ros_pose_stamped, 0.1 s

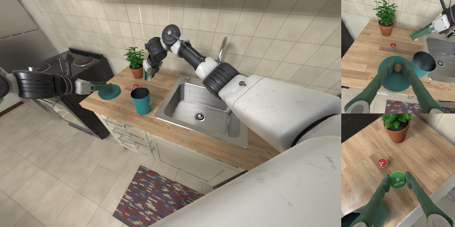R 850 -152 140, 55 13 -82, 25 -97 1, 37. L 732 86 211, 59 -57 -57, -70 -72 0, 19. Camera 180 -29 556, 59 -24 -77, -38 -92 0
right_pose: {position: {x: 0.8503, y: -0.1515, z: 0.1403}, orientation: {x: -0.947, y: -0.121, z: -0.297, w: 0.032}}
right_gripper: {position: 0.0371}
left_pose: {position: {x: 0.7322, y: 0.0864, z: 0.2105}, orientation: {x: 0.822, y: -0.333, z: 0.428, w: 0.173}}
left_gripper: {position: 0.0193}

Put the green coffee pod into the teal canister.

right_pose: {position: {x: 0.8216, y: -0.1316, z: 0.1656}, orientation: {x: -0.958, y: -0.138, z: -0.250, w: 0.032}}
right_gripper: {position: 0.0000}
left_pose: {position: {x: 0.7320, y: 0.0866, z: 0.2108}, orientation: {x: 0.822, y: -0.333, z: 0.428, w: 0.173}}
left_gripper: {position: 0.0005}
